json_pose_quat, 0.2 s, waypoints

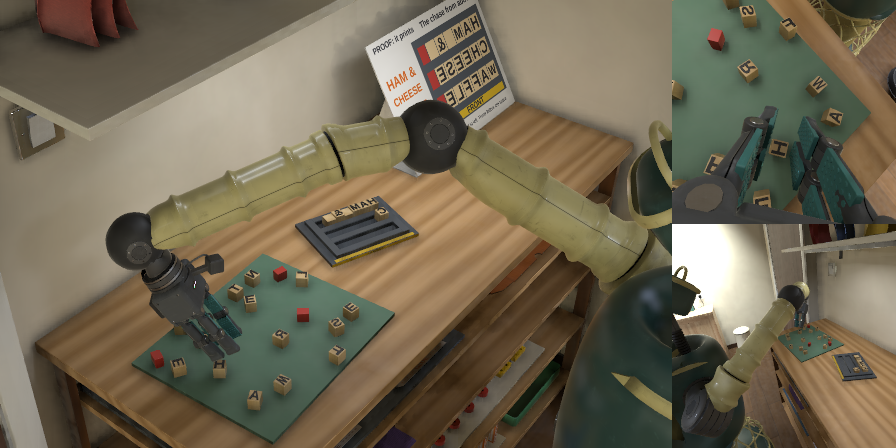R 712 208 82, -44 -25 -86, -50 87 0, 26. Base. Camera -11 1078 1150, 41 -69 -60, -86 -51 0
{"arm": {"position": [0.712, 0.208, 0.082], "rotation": [0.252, 0.249, -0.933, 0.065], "gripper": 0.026}, "base": [0.000, 0.000, 0.000]}

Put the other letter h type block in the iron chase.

{"arm": {"position": [0.714, 0.210, 0.082], "rotation": [0.248, 0.251, -0.933, 0.067]}}
